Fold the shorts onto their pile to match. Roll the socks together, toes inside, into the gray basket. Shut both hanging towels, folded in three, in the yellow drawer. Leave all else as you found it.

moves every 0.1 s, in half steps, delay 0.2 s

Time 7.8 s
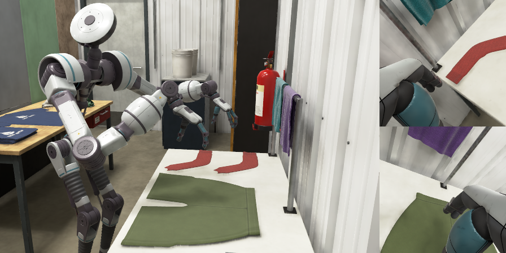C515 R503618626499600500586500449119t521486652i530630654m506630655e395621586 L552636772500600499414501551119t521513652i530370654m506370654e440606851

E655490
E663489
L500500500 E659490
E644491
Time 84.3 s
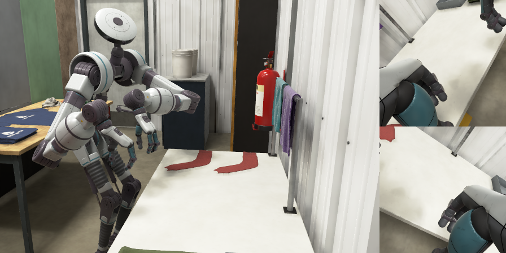C515 R425635592490599502597511478043t521526653i530590654m506590654e327642639 L444635649491599506421489561042t521473653i530411655m506410655e497597753

E576505
E596507
E596507
E573505
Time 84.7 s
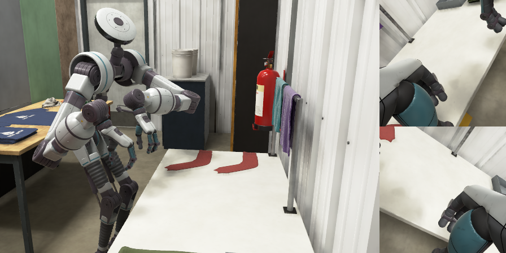C515 R426635592490599502597511478043t521526653i530590654m506590654e327642639 L444635649491599506421489561042t521473653i530411655m506410655e497597753

hold
hold
hold
hold
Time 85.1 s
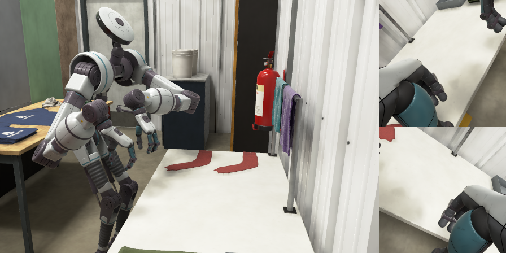C515 R426635592490599502597511478043t521526653i530590654m506590654e327642639 L444635649491599506421489561042t521473653i530411655m506410655e497597753

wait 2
R503500503t500499500i500501500m500501500 L504500505i500499500
R519500516499496498500t500497500i500502500m500503500 L521498526499502498500t500503500i500497500m500498500
R536500531499492498500 L544494551499506498500
R548500539499490498500 L559492567497506499500m500498500e545492583
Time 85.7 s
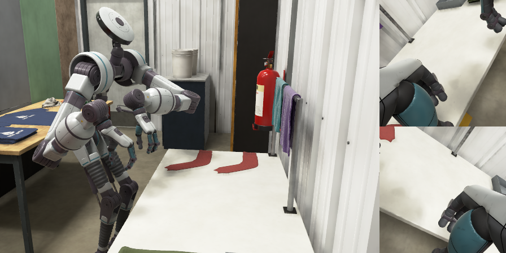C515 R426635592490599502597511478043t521526653i530590654m506590654e327642639 L444635649491599506421489561042t521473653i530411655m506410655e497597753

R551498542501490497500i500501500 L563494570497508499500e543488590
R551500540501490497500 L559496567497508499500e539488592
R549500541500490496500 L559494565499508498500e536488593
R551502540500490496500 L560496564499506498500e532488595
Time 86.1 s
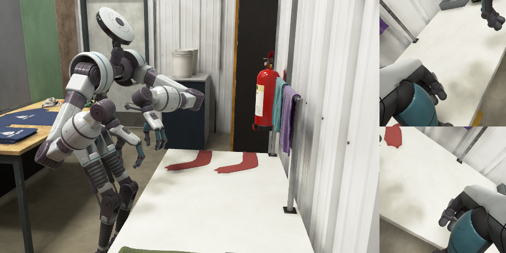C515 R434635599491600501598509484048t521524653i530592654m506593654e331643638 L454634661493600505424492564047t521476653i530408655m506408655e505596768

R554500543500490496500 L563496565499506498500e527486599
R557500544500490496500 L566498566499508498500e524486602
R557500546500488496500 L568498567497508499500e519486606
R559502545501488497500 L569498565497508499500e516486608
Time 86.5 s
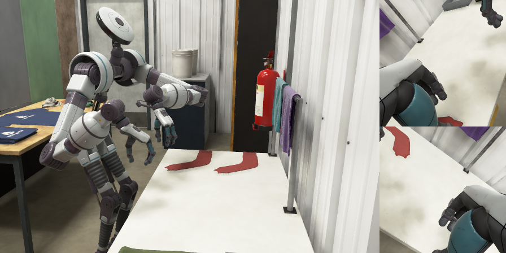C515 R445635607493600501599507491048t521524653i530592654m506593654e337644637 L467633673495600504427494568047t521476653i530408655m506408655e512594787

R561498544500488496500 L573496563497508499500e509482608
R564500545500488496500 L574498561498510496500e504480606
R565502549500486496500 L577500562498510496500e500480606
R568500550500486496500 L575500558497508497500e496480601
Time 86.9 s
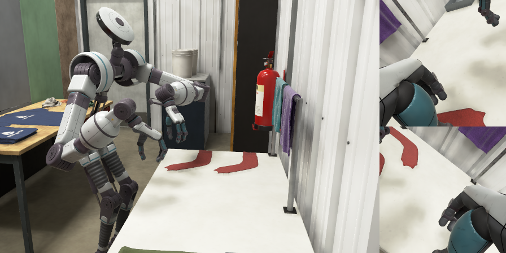C515 R457635616495600500600505499048t521524653i530592654m506593654e346645636 L481633686497600503431496572047t521476653i530408655m506408655e515590809

R570500549500486496500 L579500556497508499500e492480596
R572500549500488496500 L581500551497510499500e489478589
R572502551500488496500 L582500547497510499500e487478581
R575504552500488496500 L583504544497512499500
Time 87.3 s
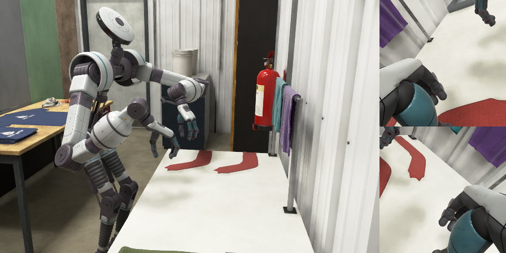C515 R471635626498600500600502509048t521524653i530592654m506593654e357645636 L497633698499600501436499577047t521476653i530408655m506408655e514586829

R581506551501490497500e575508515 L586504541497512499500
R586510553501490497500e581506519 L589508539497512499500
R592512556501490497500e581504523 L590510537497512499500
R593514553501490497500e579500524 L592512534498514501500
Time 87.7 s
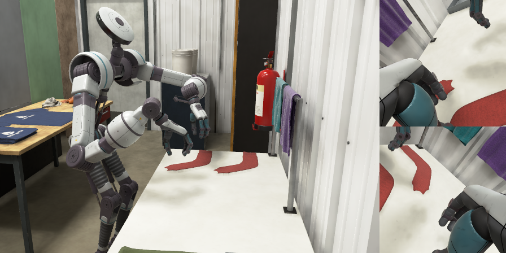C515 R486636636500600500599500517048t521524653i530592654m506593654e371646638 L514633707500600500443500582047t521476653i530408655m506408655e512582845

R593518553501490497500 L591514532498514501500
R590522552499490498500 L590520530499512498500
R589524550499490498500 L589520527499512498500
R585524550501492497500 L586522526497512499500
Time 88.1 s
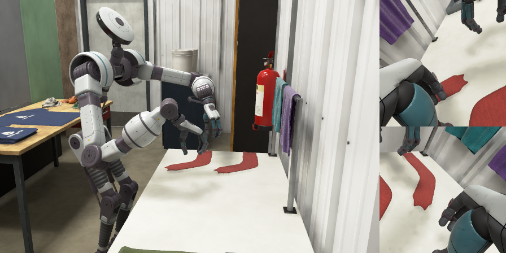C515 R505638647500600501597499524048t521524653i530592654m506593654e387646642 L532635714500600499451501587047t521476653i530408655m506408655e510579853

R582526547501492497500 L583524524497512499500e500494504
R574526543501492497500 L579526524497512499500
R569528541499490498500 L575522519499510498500
R561528538501492497500 L570524517499510498500
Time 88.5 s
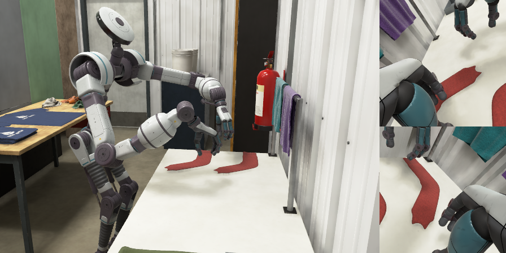C515 R523643657501600501595499530048t521524653i530592654m506593654e402645648 L550640719500600498459502591047t521476653i530408655m506408655e509579855

R553528535501492497500 L567524516499510498500
R545526531501492497500 L562526516498512501500
R538528530499492498500 L557528513498510501500
R530526527499494498500 L552530511499508498500
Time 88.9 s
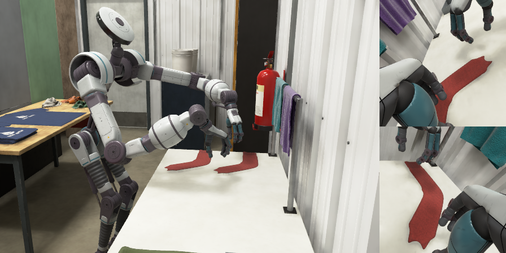C515 R536648665501600501593498536048t521524653i530592654m506593654e411644653 L565645723501600498466503594047t521476653i530408655m506408655e510580852

R524526523499496498500 L549530510499506498500
R522530521499496498500e510508524 L545534510499506498500e505512474
R519532520 L542540509500506500500
R516536519502498499500 L540546508502506499500
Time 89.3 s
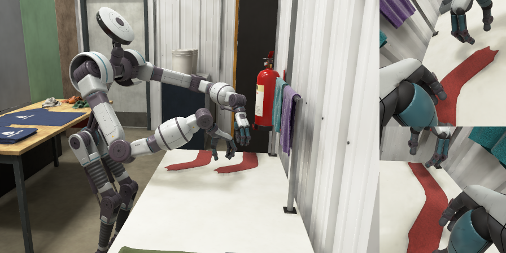C515 R543654671502600501591498540048t521524653i530592654m506593654e416644656 L576650725501600497472503596047t521476653i530408655m506408655e510584848

R513536516502498499500 L537548506500506500500
R510538515 L535548505499504498500
R510534513499498498500 L532546504499504498500
R506534509 L521544504
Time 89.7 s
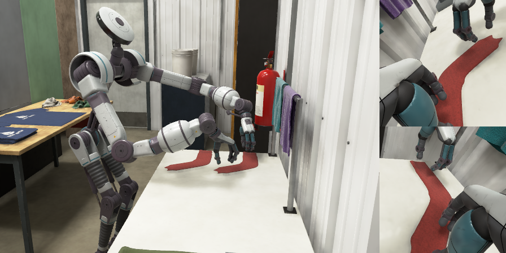C515 R546661675502600502591498542048t521524653i530592654m506593654e417645660 L584659727500600497476503597047t521476653i530408655m506408655e511588842

R502536504 L509538501
R500532500 L500530500
R497528499 L497524499
L500514500e501498497
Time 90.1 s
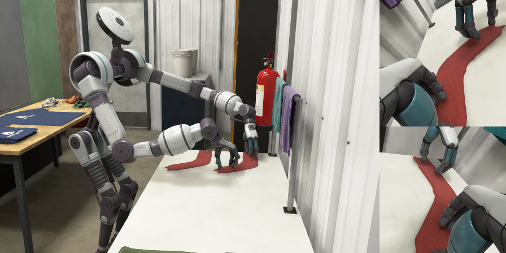C515 R548668677502600501590497543048t521524653i530592654m506593654e416646662 L588668727500600496478504597047t521476653i530408655m506408655e511593837

R500510500 Le502498499
R502510499
hold
hold
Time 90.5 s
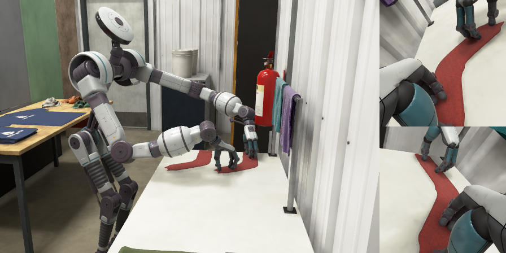C515 R547670677503600501590497543047t521525653i530592654m506593654e416647663 L588670727501600497478503597047t521476653i530408655m506408655e511593836

R503508501t501501500i500498500m500497500 L502512499t501499500i500501500m500501500
R505508502t501505500i500497500m500499500 L501510497t501492499i500505499m500503499
R507508501t502517497i499490498m500495499 L502510495t502482497i500512498m500506498
R507508501t503529493i499483496m500492498 L501510493t503471493i500518496m500510497
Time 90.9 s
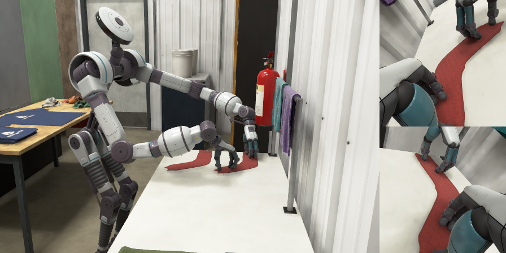C515 R547670677502600501590498543046t521525653i530591654m506591654e416647663 L588670727501600497478503597047t521476653i530409655m506408655e511592836

R507508501t503531491i500481495m500489497 L501508493t503471491i500518495m500511497
R507504501t502522493i500485496m500490498 L500506496t502479493i500514496m500510498
R505502502t501511497i500490498m500492499 L500502496t500490497m500507499
R503500503t500506499 Lt500492498i500508498m500505500
